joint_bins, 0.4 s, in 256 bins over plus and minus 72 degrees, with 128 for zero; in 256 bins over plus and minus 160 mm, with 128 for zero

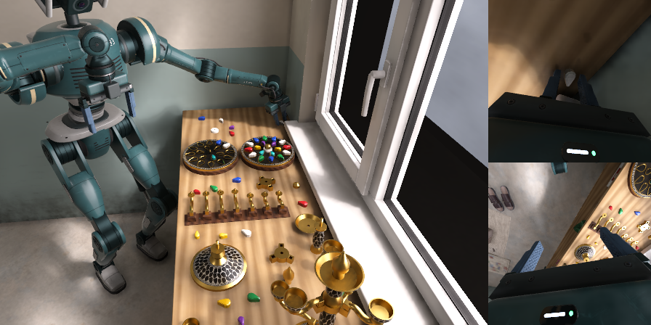R joints 113 38 -91 108 -68 97 -108, 396 -128 1060, 0 0 -100, 0 100 0, 110. L joints 14 55 4 51 -139 71 132, 370 715 709, 9 26 -96, 28 92 28, 34. Torso joints 348. Base. Camera 1205 -528 1505, -53 62 -57, 76 65 0

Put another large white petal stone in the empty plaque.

128 128 128 128 128 128 128 255 128 128 128 128 128 128 128 25 128 128 128 128
